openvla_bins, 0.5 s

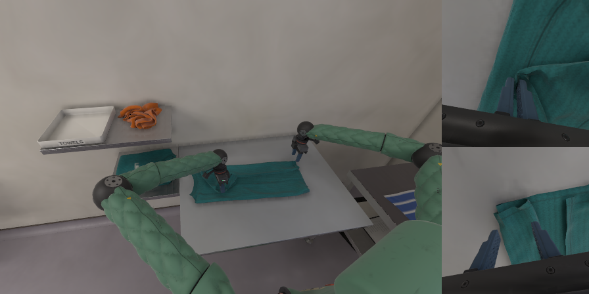R 459 58 1247, -1 74 67, 12 67 -74, 50. L 8 236 1119, 9 87 48, -27 -44 86, 7. Base. Camera 966, 2 -74 -67

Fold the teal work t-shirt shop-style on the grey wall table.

128 128 128 128 128 128 117 130 130 128 129 128 128 50 128 128 128
